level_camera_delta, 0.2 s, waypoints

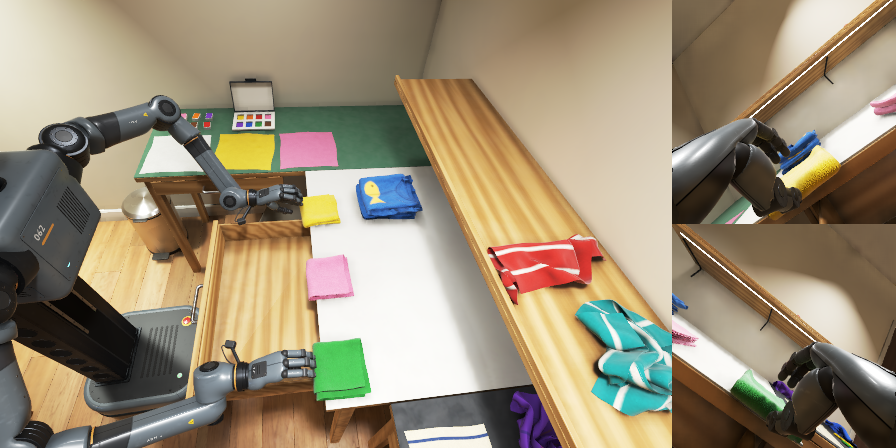R -39 869 250, 78 62 11, 61 -79 9, 45, tips 17 16 123, 26 77 125, 6 78 125, -15 78 121. L -107 873 801, 77 63 10, -62 78 -9, 45, tips 17 -16 123, 26 -77 125, 6 -78 124, -15 -78 121. Base. Camera 1721, 4 77 64, 100 -5 0

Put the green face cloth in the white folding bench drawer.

R510502497500501499499t500500500i500500500m500500500r500500500 L500500500500499499499t500500500i500500500m500500500r500500500 B500500500
